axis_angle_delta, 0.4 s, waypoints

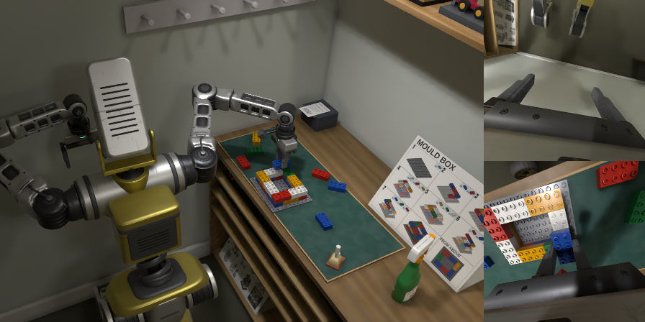R 133 -575 86, 0 0 -100, 100 -7 0, 31. L 333 73 175, 0 0 -100, 0 100 0, 110. Base. Camera -1031 236 1216, 68 -38 -63, -46 -89 3

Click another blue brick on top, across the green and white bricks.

right position: -0.1 0.0 -1.6; gripper: 0.0
base: 0.0 0.0 0.0
